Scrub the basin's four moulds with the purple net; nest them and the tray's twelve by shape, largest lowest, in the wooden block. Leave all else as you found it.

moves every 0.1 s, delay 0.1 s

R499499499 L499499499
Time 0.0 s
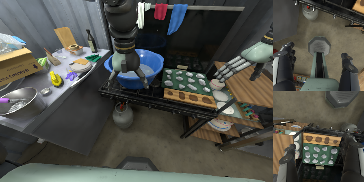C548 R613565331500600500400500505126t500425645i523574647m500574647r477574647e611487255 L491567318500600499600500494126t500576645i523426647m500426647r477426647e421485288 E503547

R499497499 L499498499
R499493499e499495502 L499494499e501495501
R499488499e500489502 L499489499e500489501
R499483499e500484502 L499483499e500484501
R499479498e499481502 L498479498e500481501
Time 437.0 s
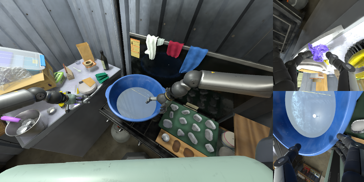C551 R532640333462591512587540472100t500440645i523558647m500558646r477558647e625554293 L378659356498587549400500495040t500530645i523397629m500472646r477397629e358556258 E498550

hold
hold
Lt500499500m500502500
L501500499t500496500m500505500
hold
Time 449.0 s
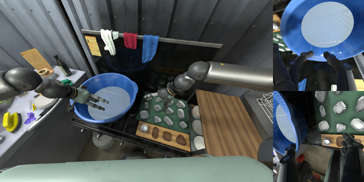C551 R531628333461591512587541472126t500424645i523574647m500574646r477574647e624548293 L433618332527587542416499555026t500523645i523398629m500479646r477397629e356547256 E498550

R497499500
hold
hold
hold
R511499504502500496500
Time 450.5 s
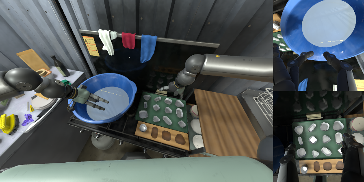C551 R564627354507592538597503474126t500424645i523574647m500574646r477574647e621540296 L434619332527587542416500555026t500523645i523398629m500479646r477397629e357547256 E498550

Re496497503
hold
R500499499
R501500499501502501500t500502500i500498500m500498500r500498500
R503505498503512502500t500505500i500495500m500494500r500495500
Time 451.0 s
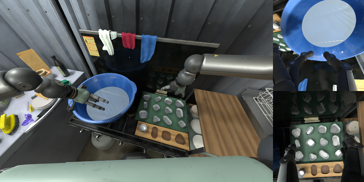C551 R566627356511591539597500474126t500424645i523574647m500574646r477574647e620538297 L434619332527587542416500555026t500523645i523398629m500479646r477397629e357547256 E498550

R505511496504522504500t500508500i500492500m500492500r500492500
R506513495504527505500t500510500i500490500m500490500r500491500e488497511
R507513496505528505500t500509500i500490500m500490500r500490500e486495512
R507513496505528505500t500508499i500490499m500490499r500490499e488501511
R507514495504527505500t500507499i500490500m500489500r500490500e487501511
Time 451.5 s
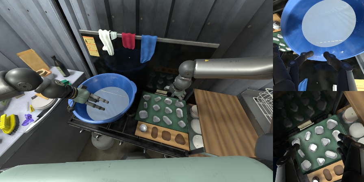C551 R569634354520590539576510436105t500437646i523560647m500560647r477560647e616538300 L434619332527587542416500555026t500523645i523398629m500479646r477397629e358547256 E498550

R507513496505527505500t500506499i500489500m500489500r500490500e483499513
R507512496505528505500t500507499i500489500m500489500r500489500e485502512
R507512496505528505500t500508500i500489500m500489500r500489500e488506510
R507513496504528505500t500509500i500489500m500489500r500489500e487504510
R507514496504527505500t500509500i500489500m500489500r500489500e485500510
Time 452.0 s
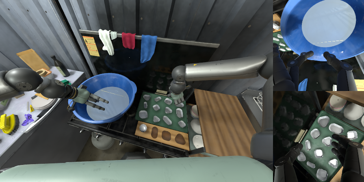C551 R573641352531589533533523408079t500446645i523544647m500543646r477544647e609539306 L434619332527587542416500555026t500523645i523398629m500479646r477397629e358547256 E498550

R507512496505527504500t500510500i500488500m500488500r500489500
R507513496505528505500t500510500i500488500m500488500r500488500
R507513496505528505500t500510500i500490500m500494500r500489500
R508513496505527505500t500510500i500495500m500495500r500495500
R508513497505527505500t500511500i500496500m500496500r500496500
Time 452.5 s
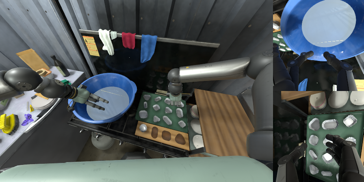C551 R577648351538590523482531407051t500460645i523527647m500529647r477528647e604542310 L434618332527587542416500555026t500523645i523398629m500479646r477397629e358547256 E498550

R508513496505527505500t500511500i500498500
R507513496504528505500t500502500i500497500r500497500e498510502
R507513496504527505500t500505498i500496499m500496499r500496499e499508501
R508513496505527505500t500503500i500500499m500499500r500500499
R508513496505528505500t500502500i500501500r500500499
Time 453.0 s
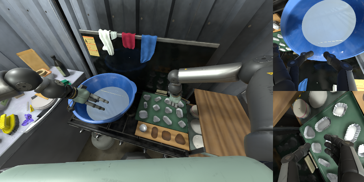C551 R581656349538592511436534431036t500470645i523523646m500524646r477524646e604548310 L434619332527587542416500555026t500523645i523398629m500479646r477397629e358547256 E498550

R508513496505528505500t500506499i500499500m500498500r500498500
R508513496505527505500t500502500i500501500m500501500r500501500
R508513496505527505500t500503500i500499500m500499500r500500501
R508513496505527505500t500500501i500502500m500502500r500502500
R508513496505528505500r500501500
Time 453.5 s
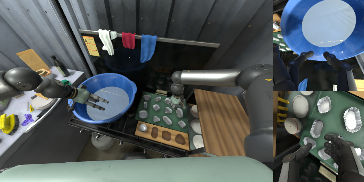C551 R585664347531595500407531481032t500474645i523524646m500524646r477524646e609556307 L434618332527587542416500555026t500523645i523398629m500479646r477397629e357547256 E498550

R508513496505527505500r500501500
R508512496505525505500
R505507497503516503500e504504496
Re499499501
hold
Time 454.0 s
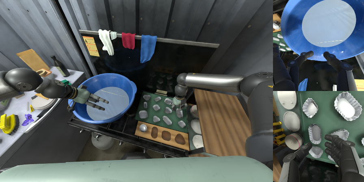C551 R587670346524597496405524517034t500473645i523525646m500525646r477525646e612561304 L434619332527587542416500555026t500523645i523398629m500479646r477397629e357547256 E498550

hold
hold
hold
R502506498t500504499i500497500m500497500r500497500
R502513497t500506499i500496500m500495500r500495500
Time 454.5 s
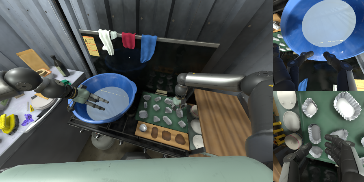C551 R588670346524597496404525517033t500474645i523525646m500525646r477524646e612560305 L434618332527587542416500555026t500523645i523398629m500479646r477397629e357547256 E498550

R502516496t500505500i500496500
R502516497t500505500i500496500m500495500r500495500
R502516497t500500501i500501500m500501500r500501500
R502516497t500504499i500498500m500498500r500498500
R502515497t500501500i500499500m500499500r500499500
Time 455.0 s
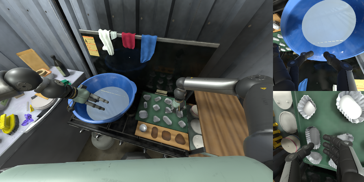C551 R589679344524597496405525517024t500479645i523521646m500520646r477520646e611565305 L434618332527587542416500555026t500523645i523398629m500479646r477397629e357547256 E498550

R502514498i500500501m500499500r500499500
R503512498t500506498i500498499m500498499r500498499
R503511498t500501500i500499500m500499500r500499500
R503509499t500503500i500496500m500496500r500496500
R503508499500500499500t500501501i500496501
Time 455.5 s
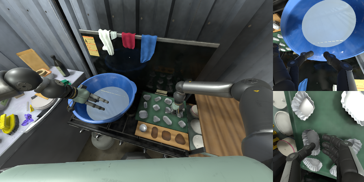C551 R590686344524597496404525517018t500482644i523519646m500518646r477518646e610568305 L434618332527587542416500555026t500523645i523398629m500479646r477397629e357547256 E498550

R503505499500500498500t500499500i500501500m500501500r500501500
R503502499500500497500t500504499i500498499m500499500r500499500
R503501499499500496500t500509497i500496499m500496499r500496499
R503502498499500495500t500512495i500494498m500494498r500493498
R503502498499500495500t500510496m500495498
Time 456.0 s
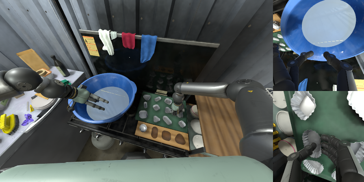C551 R592688344530595495406531516006t500489642i523514645m500513645r477513645e606571307 L434618332527587542416500555026t500523645i523398629m500479646r477397629e357547256 E498550

R503501499500500496500t500496502i500501501m500501501r500501501
R502500499t500496504i500499502m500499502r500500502
Rt500492504r500499502
Ri500498501m500497501r500497501
Ri500497501m500496501r500496501
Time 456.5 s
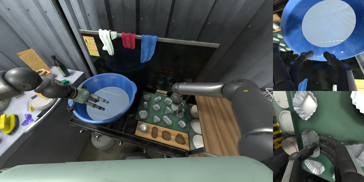C551 R592688344533594495407534516006t500486645i523510646m500510646r477510646e605571308 L434618332527587542416500555026t500523645i523398629m500479646r477397629e358547256 E498550

Ri500496500m500496500r500495500
Ri500496500m500496500r500496500
Ri500496500m500497500
Rt500505498i500499500m500499499r500498499
Rt500511496i500498499m500497498r500496498
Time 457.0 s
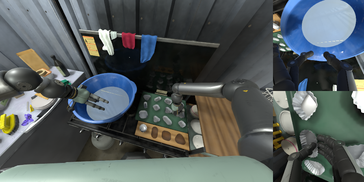C551 R592689343534594494407534516002t500485645i523505646m500505646r477504646e605572307 L434618332527587542416500555026t500523645i523398629m500479646r477397629e357547256 E498550

R500498499t500514495i500496498m500495498r500494498
R500490499t500511496m500494498r500495498
R500480499i500495498r500494498
R498474497500499500500m500493497r500494497e505482501
R493473493500495500500t500510496i500494498e504482501
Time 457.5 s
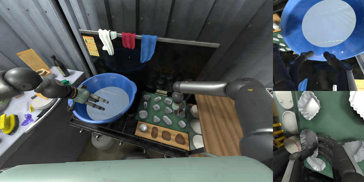C551 R592682343533594495407534516000t500489644i523505646m500505646r477503646e607567307 L434618332527587542416500555026t500523645i523398629m500479646r477397629e357547256 E498550

R488479488500480499500
R483488483501464499500
R478495478501456500500
R476499476501455500500
R475501475501454500500e518504485
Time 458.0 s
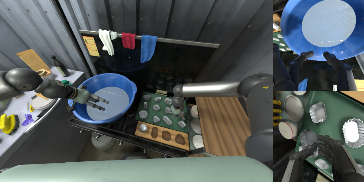C551 R582676334531594517416535459000t500489644i523505646m500504646r477503646e614562303 L434619332527587542416500555026t500523645i523398629m500479646r477397629e357547256 E498550

R475500476501454500500e524509478
R477500477501455500500e527510472
R478500478502456500500e526504471
R478500478502457500500e525498473
R478500479501458500500
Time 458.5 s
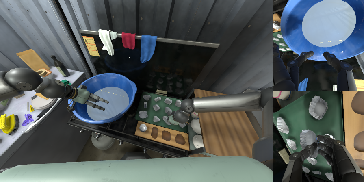C551 R569677323508593537474538411000t500489644i523505646m500504646r477503646e626564290 L434619332527587542416500555026t500523645i523398629m500479646r477397629e357547256 E498550

R478500480501458501500
R477500480501456501500e519501472
R477500479502455501500e517507470
R477500479502454501500e512511473
R476500479502453501500e507510482
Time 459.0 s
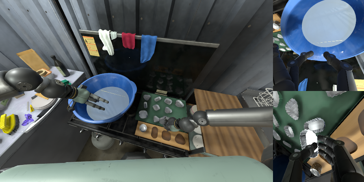C551 R556677312478592533546539421000t500489644i523505646m500504646r477503646e635566276 L434619333527587542416500555026t500523645i523398629m500479646r477397629e357547256 E498550

R475500480502453500500e501507495
R477500481502456500500
R479500482501460500500
R486499488501472500500
R493499494500487500500
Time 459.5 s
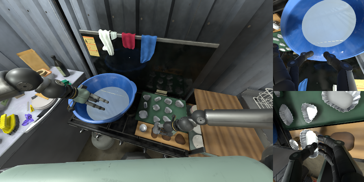C551 R544677303461591512588541474000t500489644i523505646m500504646r477503646e633569278 L434619333527587542416500555026t500523645i523398629m500479646r477397629e357547256 E498550

hold
hold
R501500499
R499506497500498500500
R498512494500496500500
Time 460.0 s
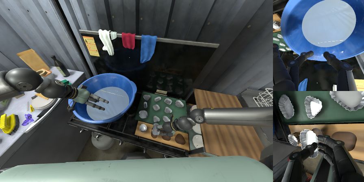C551 R543678302461591510588541477000t500489644i523505646m500504646r477503646e633569279 L434619333527587542416500555026t500523645i523398629m500479646r477397629e357547256 E498550

R498514494500496500500
R499513496
R500511497
R501510498
R500506499
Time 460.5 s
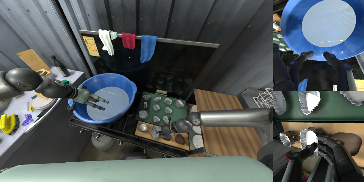C551 R543685300460591509589541480000t500489644i523505646m500504646r477503646e631573281 L434619333527587542416500555026t500523645i523398629m500479646r477397629e357547256 E498550

hold
hold
hold
hold
hold
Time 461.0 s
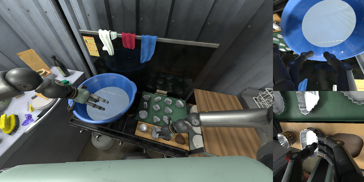C551 R543686300460591509589541480000t500489644i523505646m500504646r477503646e631573281 L434619333527587542416500555026t500523645i523398629m500479646r477397629e357547256 E498550

R502500500500502500500
R503500501500504500500t500507497i500495498m500495498r500496499
R502500501t500502499i500498499m500498499r500499499
Rt500499500i500501500m500501500r500500499
Rr500501500
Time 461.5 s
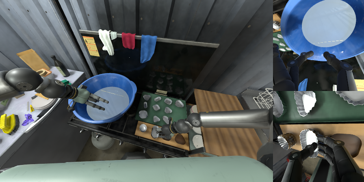C551 R543686301461591510589540477000t500488644i523505646m500505646r477503646e631573280 L434619333527587542416500555026t500523645i523398629m500479646r477397629e357547256 E498550

Rt500499500i500501500m500501500r500501500
Ri500501500m500501500r500501500
Rt500497500i500503500m500503500r500503500
Rt500493500i500509500m500508500r500508500
Rt500493500i500509500m500509500r500510500
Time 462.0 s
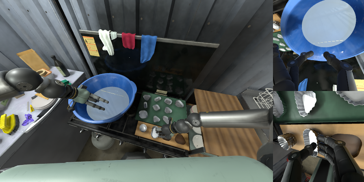C551 R543686301461591510588541477006t500484645i523508646m500508646r477507646e631573280 L434619333527587542416500555026t500523645i523398629m500479646r477397629e357547256 E498550

Rt500496501i500509501r500508501
R501498499t500499500i500508501m500507501r500505501
R502491501t500501500i500508501m500506501r500505501
R502483504t500499500i500509501m500506501r500506501
R504475507500499500500t500496500m500506500r500507500
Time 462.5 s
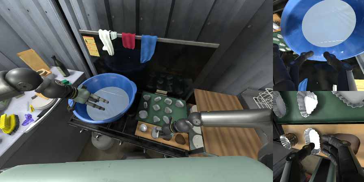C551 R544683301461591510589540477019t500481645i523518646m500517646r477516647e631572280 L434619333527587542416500555026t500523645i523398629m500479646r477397629e357547256 E498550

R509473512501495499500t500493500i500506500m500507500r500508500
R521479522501485497500
R533488531501476495500i500502500e497479511
R539492537500471493500e493480518
R542493539501469493500
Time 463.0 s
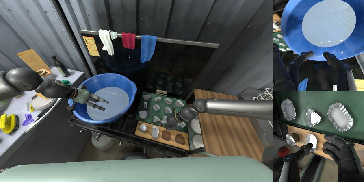C551 R555673313464593502593536501032t500474645i523525647m500525646r477524647e634563279 L434619333527587542416500555026t500523645i523398629m500479646r477397629e357547256 E498550

R541494538501470493500t500499500
R538494535501472493500
R530495527500478494500
R521496519500484496500
R511498509501491498500
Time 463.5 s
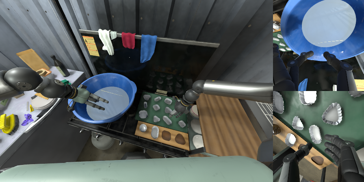C551 R574669330477597488585526546034t500473645i523525647m500525646r477525647e627556289 L434618332527587542416500555026t500523645i523398629m500479646r477397629e357547256 E498550

R504499503501497499500
hold
hold
hold
hold
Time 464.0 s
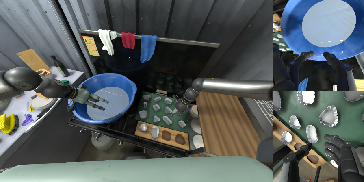C551 R576669332479597488583524550034t500473645i523525647m500525646r477525647e626555291 L434618332527587542416500555026t500523645i523398629m500479646r477397629e357547256 E498550

R499499499
R499500499
hold
hold
R500499499
